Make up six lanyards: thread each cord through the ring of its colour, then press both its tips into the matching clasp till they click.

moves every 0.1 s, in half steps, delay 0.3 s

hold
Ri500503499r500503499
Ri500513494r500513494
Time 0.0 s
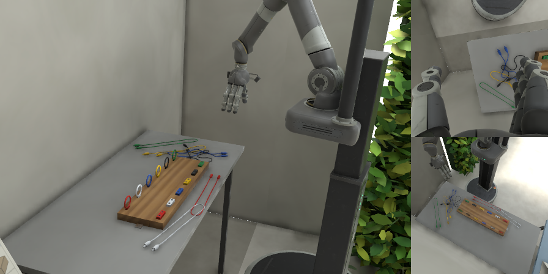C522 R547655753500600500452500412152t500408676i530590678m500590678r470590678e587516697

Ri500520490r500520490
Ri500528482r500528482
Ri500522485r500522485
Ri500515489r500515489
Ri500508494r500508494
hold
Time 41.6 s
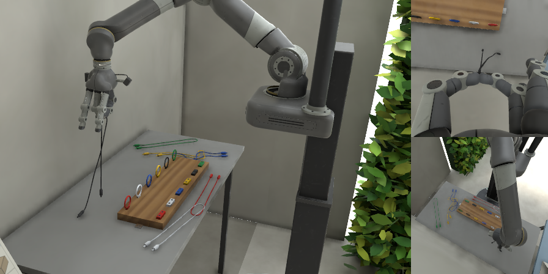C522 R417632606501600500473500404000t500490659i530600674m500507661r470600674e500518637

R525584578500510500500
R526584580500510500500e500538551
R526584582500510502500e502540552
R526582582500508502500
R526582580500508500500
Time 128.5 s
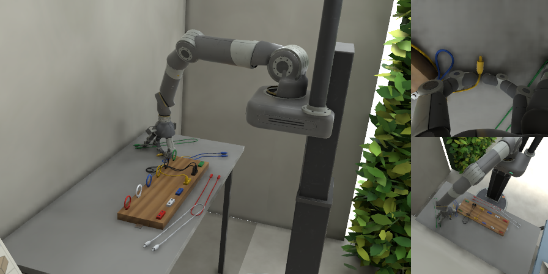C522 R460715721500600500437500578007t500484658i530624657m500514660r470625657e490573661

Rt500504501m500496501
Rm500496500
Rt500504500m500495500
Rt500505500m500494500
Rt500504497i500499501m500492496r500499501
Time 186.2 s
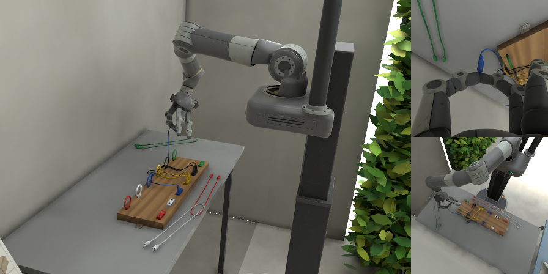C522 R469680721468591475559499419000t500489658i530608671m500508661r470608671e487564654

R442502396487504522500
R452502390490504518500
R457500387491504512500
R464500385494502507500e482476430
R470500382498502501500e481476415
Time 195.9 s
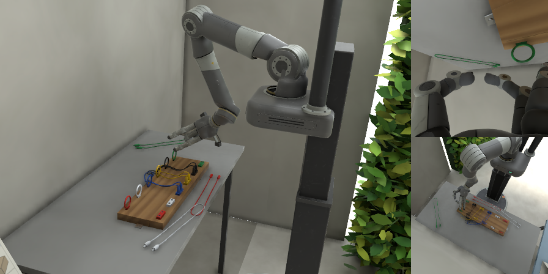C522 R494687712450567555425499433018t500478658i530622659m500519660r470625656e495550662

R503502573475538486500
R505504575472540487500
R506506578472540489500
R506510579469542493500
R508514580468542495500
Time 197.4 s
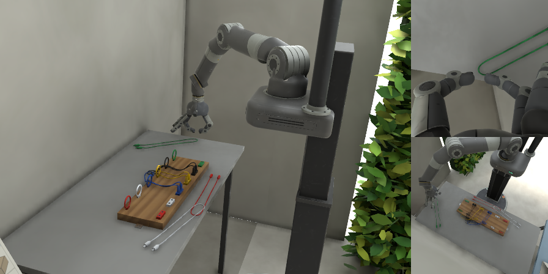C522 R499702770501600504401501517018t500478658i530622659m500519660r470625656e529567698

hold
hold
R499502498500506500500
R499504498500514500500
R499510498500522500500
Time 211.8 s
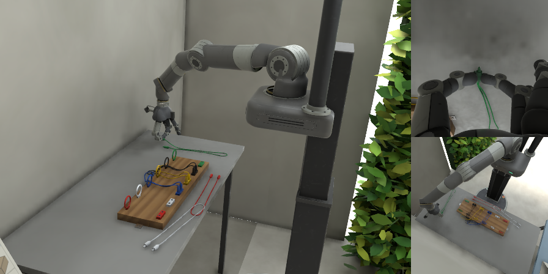C522 R456705747501600500545500589005t500484658i530613666m500512660r470613666e501584676

R497498479502456499500i500502499r500502498
R498500483504448499500i500503498m500499500
R499500487504444499500i500504497r500504498
R499502487504442499500i500504496
R499500487504442501500r500502499
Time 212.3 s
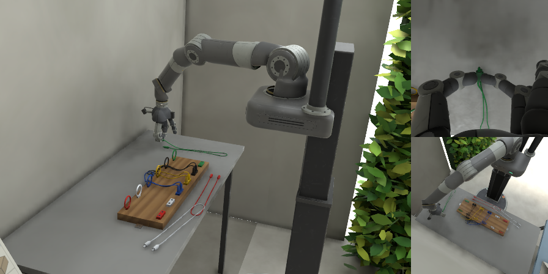C522 R456704742501600501528499596005t500484658i530615665m500512660r470613665e498577673

R499500487504442501500i500504496r500502498
R501500488503442503500i500505496r500503497
R501502488503442503500
R499500487503442503500
R499502485503442503500i500503497
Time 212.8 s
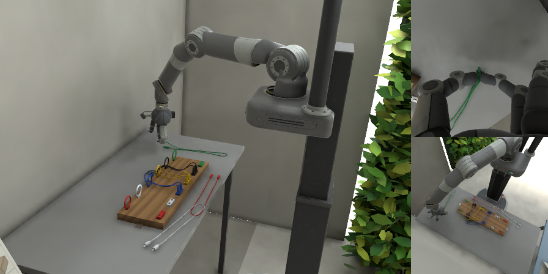C522 R455704738498600506467494594005t500484658i530616664m500512660r470619662e498570673

R497502485503446503500
R498506481501454502500
R497508479501466502500
R498506481500480502500
R498506483500490502500
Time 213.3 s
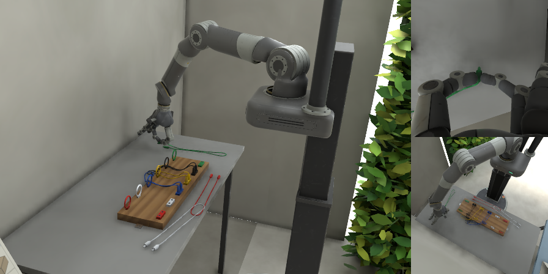C522 R455704735492599507426490566005t500484658i530620661m500512660r470617663e503564677

R500504490
R501502496
R500500500500500500500
hold
hold
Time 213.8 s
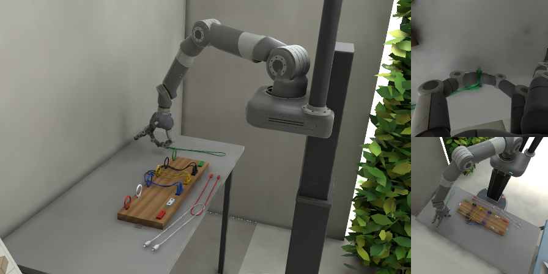C522 R454706730489599506412487546005t500484658i530617663m500512660r470617663e504562678

R496504491
R492508482
R485514470
R480518462500498500500
R479520458
R479518458
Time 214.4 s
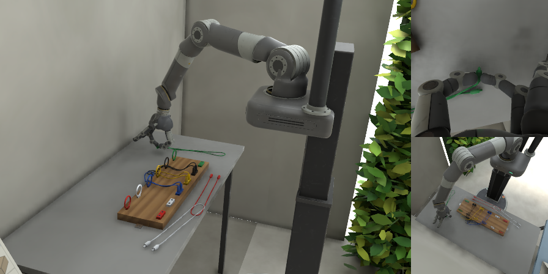C522 R453708727489599506412487546005t500484658i530617663m500512660r470617663e503562678

R483514467500500498500
R489510479i500504497r500504497
R496506491t500501500i500501499m500499500r500501499
Rt500499500i500501500m500501500r500501500
Rt500497500m500502500
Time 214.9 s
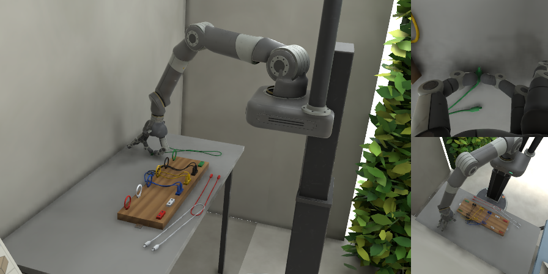C522 R448712717489599506412488545005t500484658i530617663m500512660r470617663e498565672

Rt500496500i500501499m500504500r500501499
Rt500495500i500503497m500507500r500503497
Ri500505496r500505496
Ri500506495r500506495
hold
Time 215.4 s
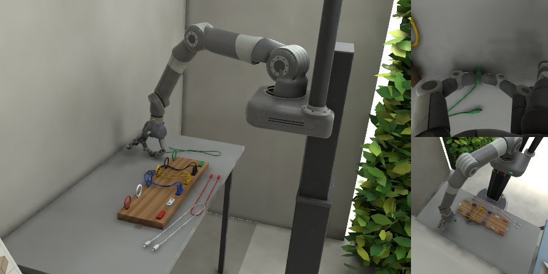C522 R447713716490599506412488546010t500481658i530618663m500514660r470618663e497565671

hold
Rr500502498
Ri500501499
R500498500r500501499
R500494500
R500488500
R503480505
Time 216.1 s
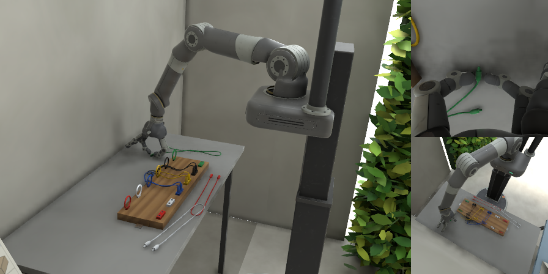C522 R447713716490599506412488546018t500479658i530624658m500519660r470624657e497565671

R506474510
R508472518
R509474521
R508478518
R507484512
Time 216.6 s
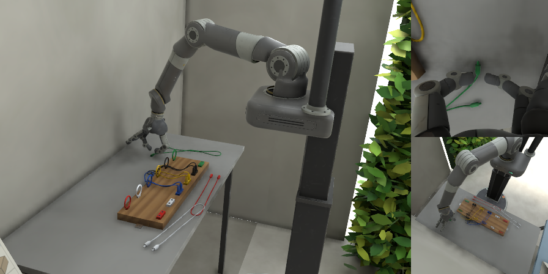C522 R448709717490599506412488545018t500478658i530624657m500519660r470625657e498562671

hold
R500498502
hold
hold
hold
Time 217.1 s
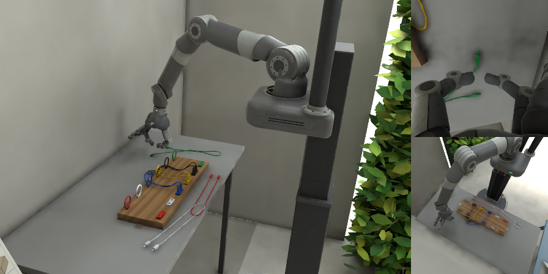C522 R450704721490599506412488545018t500478658i530624657m500519660r470625657e500558673

hold
R500506500499504498500e492510492
R500514498495510495500e486522489
R500524498494518490500
R502530500493524488500
R502532499492520490500
R502528500496514493500
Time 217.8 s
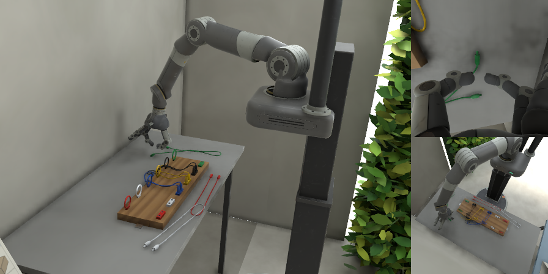C522 R450705721492600504413491549018t500478658i530624657m500519660r470625657e499561672

R500524500499508498500
R499520498t500504500m500495500
R500512500t500505500
R502508500500500500500t500505500m500495500
Rt500504500m500495500
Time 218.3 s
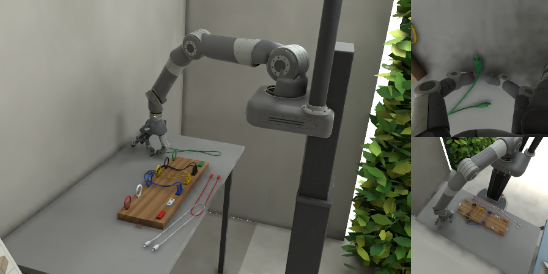C522 R450713721500600500422500562018t500478658i530624657m500519660r470625657e496573670

Rt500503500m500495500
Rt500503500m500495500
Rt500503500m500495500
Rt500504500m500496500
Rm500496500
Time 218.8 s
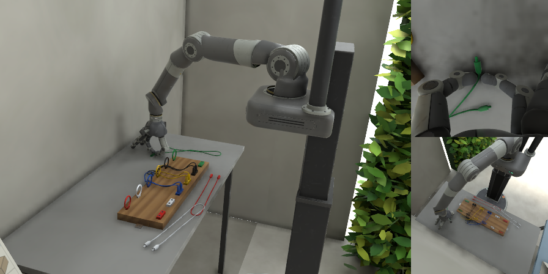C522 R450715721500600500422500563005t500484658i530624657m500512660r470625657e496574670

Rt500504501m500496501
Rt500504500m500495500
Rt500500499m500499500
Rt500510494i500497503m500484490r500496503
R500502498t500519486i500493506m500471477r500493506
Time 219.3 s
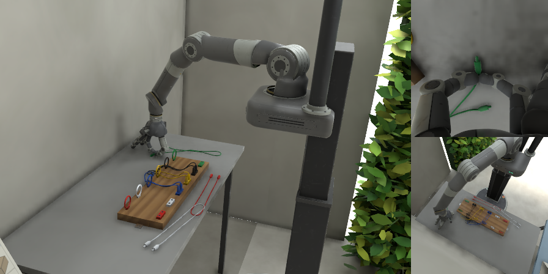C522 R450715721500600500422500563000t500487658i530624657m500508660r470625657e496574670

R500494498t500525481i500493506m500463467r500493506
R500478500i500492506r500492506
R500460500i500492506r500492506
R500448500t500524481i500492506r500492506
R500444500i500492505r500492505
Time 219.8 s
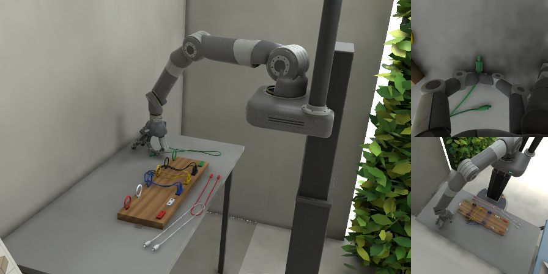C522 R450714721500600500422500563000t500488658i530619662m500507660r470619661e496574670

R500454500i500492505r500492505
R500468500i500493505r500492505
Ri500492505r500492505
R500496500i500495503r500492504
Ri500501499
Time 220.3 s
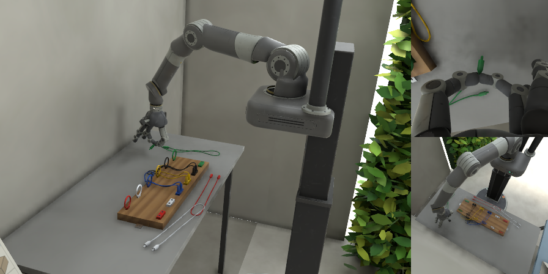C522 R450701721500600500422500563000t500489658i530607670m500507660r470607670e496562669

Ri500501499
Ri500499500r500496501
hold
R503498495i500497501r500498501
R505496489500496500500i500496502
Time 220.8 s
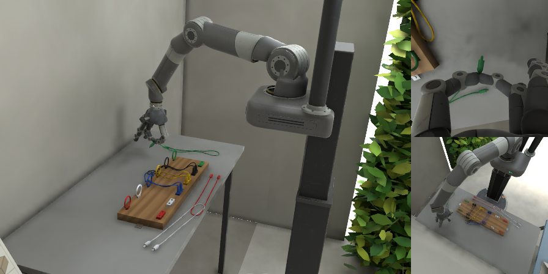C522 R450700721500600500422500563000t500489658i530603673m500507660r470597675e496560669

R507496481500488500500
R510496476500478500500i500496502
R510498474500464500500
R509498478500454500500
R507500481499448498500
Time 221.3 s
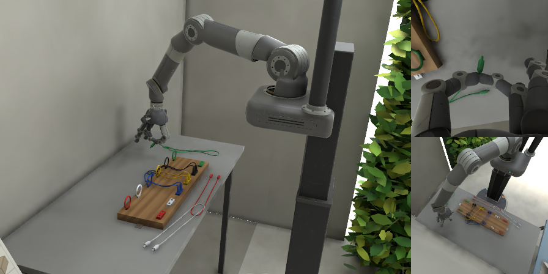C522 R452699718500600500418500557000t500489658i530597675m500507660r470595676e497558668

R505500487499444498500i500499500
R505502489500442500500
R505500489500440500500
R505500487498442500500
R505502487498442500500
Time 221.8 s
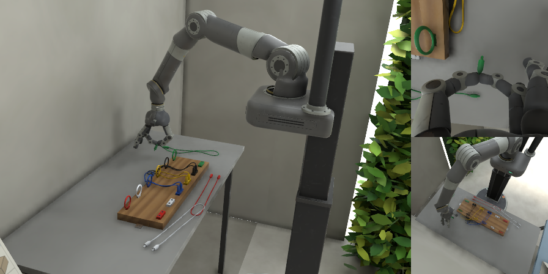C522 R454699713501600500401501513000t500489658i530595676m500507660r470595676e499553670

R505502489496442501500
R505500489493444503500
R507500489489444504500
R505500489485444503500
R504500491482446500500
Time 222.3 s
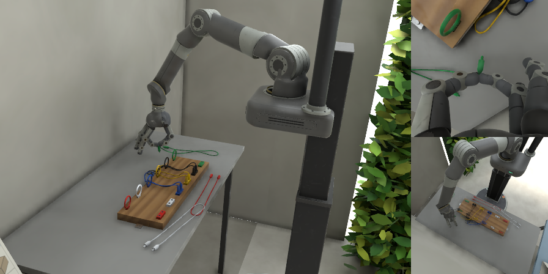C522 R455699709501600498408500462000t500489658i530595676m500507660r470595676e503552674

R504502491480446497500
R505502489478448497500
R505502487477450494500
R506502485474454490500
R507504481469462484500
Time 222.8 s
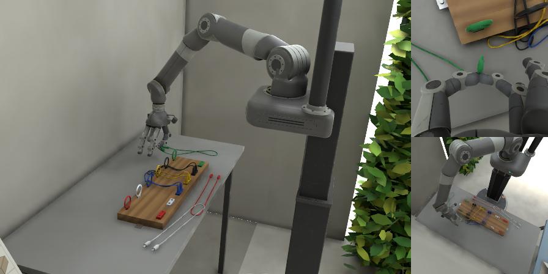C522 R456699706505598483445489417000t500489658i530595676m500507660r470595676e510557683

R507506481469476482500
R506506483473486483500
R506506485477488486500
R505506487480492489500
R503504488487496493500
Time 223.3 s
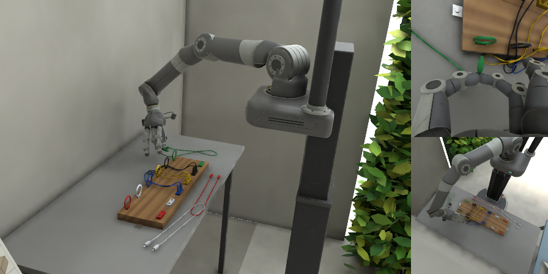C522 R458700701525589462473469409000t500489658i530595676m500507660r470595676e507577682

hold
hold
hold
hold
hold
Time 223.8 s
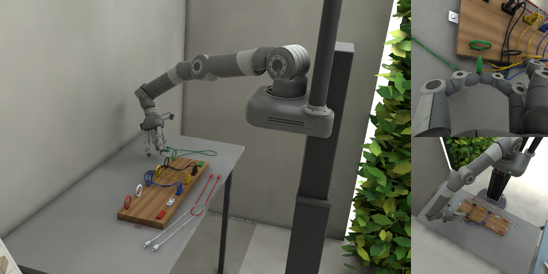C522 R460700698533582453476459412000t500489658i530595676m500507660r470595676e505597676

hold
hold
hold
R502500500499502504500
R507500497500506510500
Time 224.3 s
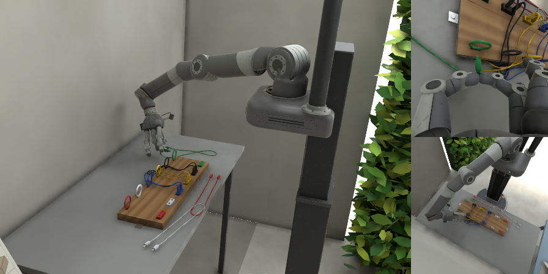C522 R460700698533582453475459412000t500489658i530595676m500507660r470595676e505597676

R511500498500512516500
R513498497499516522500
R515498495499518522500
R518500494499516520500
R525502491501510515500
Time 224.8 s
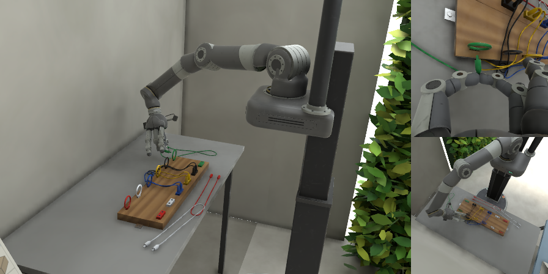C522 R461701698523584451474457414000t500489658i530595676m500507660r470595676e508586682

R529502490
R529502490500502502500
R529504492500502500500
R522508495507500497500
R515514495515500495500
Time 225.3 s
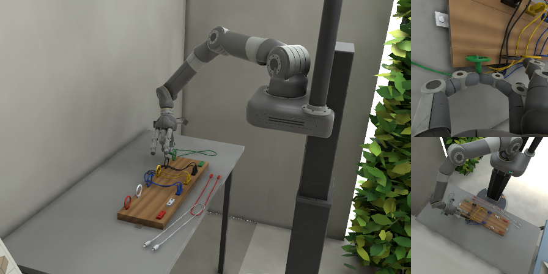C522 R467701695507586450471453416000t500489658i530595676m500507660r470595676e520572693

R507512496518500494500
R502508499516500493500
R500504502t500519486i500506497m500470475r500505497
Rt500505494i500517491m500489490r500517491
Rt500492500i500522487m500508499r500523487
